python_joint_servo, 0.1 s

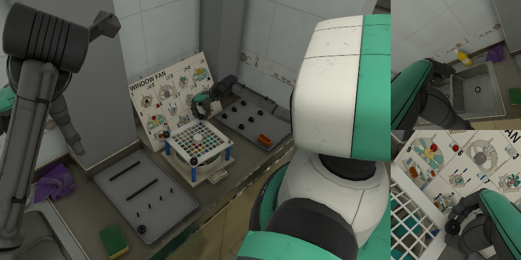R joints 9 39 6 81 39 -58 -4, 499 -485 908, 0 -1 -100, 99 -12 0, 24, tips 15 26 125, 24 65 126, 6 66 126, -10 40 66, -21 39 59. L joints 95 44 -46 110 73 -115 53, 423 172 1387, 0 0 -100, -100 0 0, 96, tips 15 12 123, 21 -106 124, 4 -106 125, -13 -107 122, -28 -104 102. Torso joints 393. Base. Camera 59 356 1719, 35 -64 -69, -87 -49 1
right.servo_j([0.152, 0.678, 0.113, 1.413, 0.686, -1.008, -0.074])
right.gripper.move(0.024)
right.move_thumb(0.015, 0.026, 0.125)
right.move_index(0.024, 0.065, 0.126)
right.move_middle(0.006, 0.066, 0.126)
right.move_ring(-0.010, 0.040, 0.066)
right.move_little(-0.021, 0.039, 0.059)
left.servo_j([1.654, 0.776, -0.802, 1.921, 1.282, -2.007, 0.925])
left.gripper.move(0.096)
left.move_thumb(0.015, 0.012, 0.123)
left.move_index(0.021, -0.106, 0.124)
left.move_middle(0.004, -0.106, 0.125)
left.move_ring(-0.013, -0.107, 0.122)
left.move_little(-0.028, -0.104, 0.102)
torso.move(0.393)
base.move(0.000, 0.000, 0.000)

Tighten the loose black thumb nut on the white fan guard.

right.servo_j([0.180, 0.732, 0.091, 1.337, 0.920, -0.999, -0.378])
right.gripper.move(0.008)
right.move_thumb(0.015, 0.032, 0.124)
right.move_index(0.024, 0.063, 0.125)
right.move_middle(0.006, 0.065, 0.125)
right.move_little(-0.021, 0.039, 0.060)
left.servo_j([1.653, 0.779, -0.801, 1.922, 1.283, -2.007, 0.924])
